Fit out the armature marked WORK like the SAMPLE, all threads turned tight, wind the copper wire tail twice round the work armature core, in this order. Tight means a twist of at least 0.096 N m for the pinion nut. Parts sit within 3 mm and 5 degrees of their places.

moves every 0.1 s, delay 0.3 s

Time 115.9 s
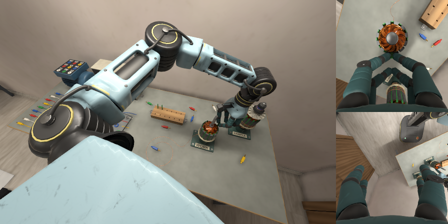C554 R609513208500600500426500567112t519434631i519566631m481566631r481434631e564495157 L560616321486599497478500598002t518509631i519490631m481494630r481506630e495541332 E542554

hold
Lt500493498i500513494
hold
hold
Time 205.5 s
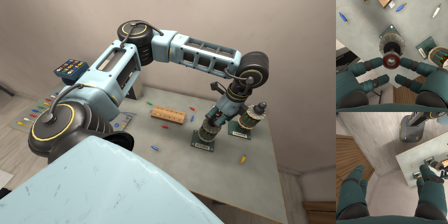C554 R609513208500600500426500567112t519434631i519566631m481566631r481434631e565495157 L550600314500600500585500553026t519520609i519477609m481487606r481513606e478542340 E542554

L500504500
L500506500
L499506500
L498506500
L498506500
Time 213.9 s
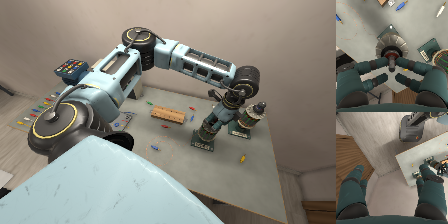C554 R609513208500600501426500567112t519434631i519566631m481566631r481434631e565495158 L550609315500600502585499553012t520514609i519486609m481485609r481515609e480546341 E542554

L499511500
L498513500
L498514500i500486509
Li500485509
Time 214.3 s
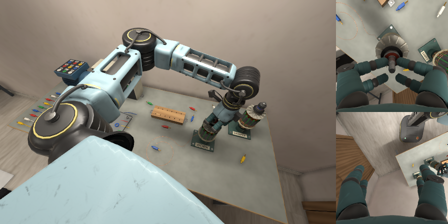C554 R609513208500600501426500567112t519434631i519566631m481566631r481434631e565495158 L551609315500600502585499553013t518515610i519486609m481485609r481515609e480546341 E542554

L498514500t501506504
hold
L498515500
hold
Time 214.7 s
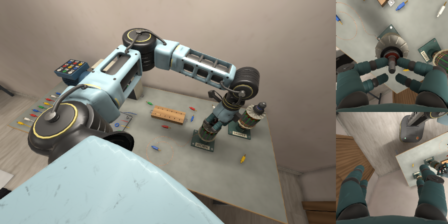C554 R609513208500600501426500567112t519434631i519566631m481566631r481434631e565495159 L551610315500600502585499553014t518515610i519486609m481485609r481515609e480546341 E542554

hold
Li500485510
Lt500505505i500484510
L498515500
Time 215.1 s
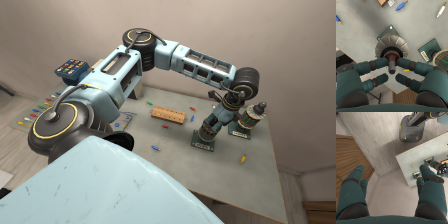C554 R609513208500600501426500567112t519434631i519566631m481566631r481434631e565495159 L551610315500600502585499553014t518516609i519486608m481485609r481515609e480547341 E542554

hold
Lt499505506
hold
hold
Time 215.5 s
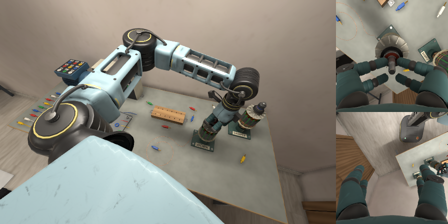C554 R609513208500600501426500567112t519434631i519566631m481566631r481434631e565495159 L551610315500600502585499553014t519515609i519485608m481485609r481515609e480547341 E542554

L498513500
L498511500
L498506499i500485510
L498499499t500509506i500481510m500497500r500503500
L498488499t500510505i500481509
L497477501i500483507r500503500
L494467504499499499500t500498497i500504496
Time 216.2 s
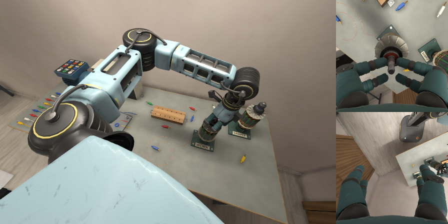C554 R609513208500600500426500567112t519434631i519566631m481566631r481434631e565495158 L550610315500600502585499553015t519515610i519484610m481485609r481515609e479546341 E542554

L488467508500497500500t500505500i500500499m500496499r500504499
L478476514500495500500t500497497i500514495m500506494r500494494
L468487519500493500500t500503497i500501496m500494500r500506500
L455504523500491500500
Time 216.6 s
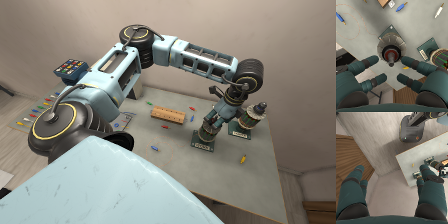C554 R609513208500600500426500567112t519434631i519566631m481566631r481434631e564495157 L549603314500600500584500554039t519523614i519468617m481482609r481518609e477544340 E542554

L444516524500490500500t500501498i500497497
L434526522500488501500i500500497
L428531518500488501500t500499499
L426533516500487501500t500497498i500506498m500505498r500495498
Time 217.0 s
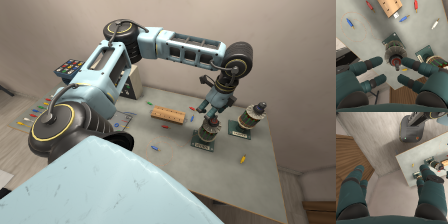C554 R609513208500600500426500567112t519434631i519566631m481566631r481434631e565495158 L540597321501600500580499560034t519525610i519475612m481480608r481520608e466542343 E542554

L425533515500487501500t500500499i500502499m500499500r500501500
L425533515500487501500m500499500r500501500
L425533514500487501500t500501501i500499500
L425533513500487501500m500499501
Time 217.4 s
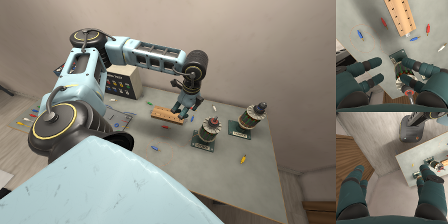C554 R609513208500600500426500567112t519434631i519566631m481566631r481434631e565495157 L513609329501600500569499573030t519523608i519477609m481478608r481522608e433549338 E542554

L425533511500487501500
Re500500500 L424533510500487501500e449501442
L424533508500487501500
L425533507500487501500
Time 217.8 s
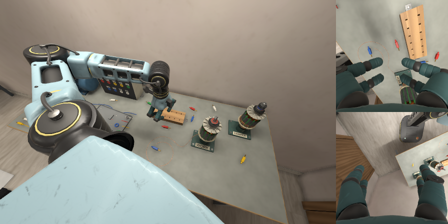C554 R609513208500600500426500567112t519434631i519566631m481566631r481434631e565495158 L487620334501600500556499583031t519524609i519476609m481476609r481524609e409551322 E542554

L425533507500487501500
L426532507501488501500e483493457
L430532507501488501500e488494465
L439532506501490501500e493498477
